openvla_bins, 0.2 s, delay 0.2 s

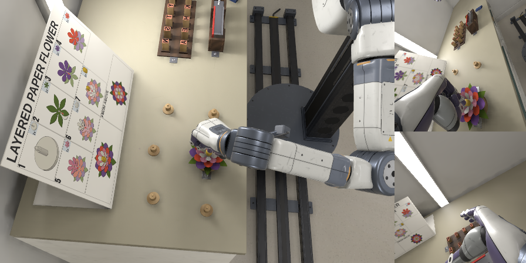R 22 -462 914, -43 88 21, -74 -48 47, 96, tips 15 -12 123, 21 106 124, 4 106 125, -13 107 122, -28 104 102. L 30 44 862, -20 52 83, 45 80 -39, 0, tips 21 -44 80, 18 -47 124, 7 -43 75, -10 -40 66, -22 -38 59. Camera 856, 4 -46 -89

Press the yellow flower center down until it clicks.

128 128 128 128 128 128 255 128 128 128 128 128 128 128 128 128 128 128 128 128 128 128 127 128 128 128 128 128 0 128 128 128 127 127 128 128 128 128 128 128 128 128 128 128
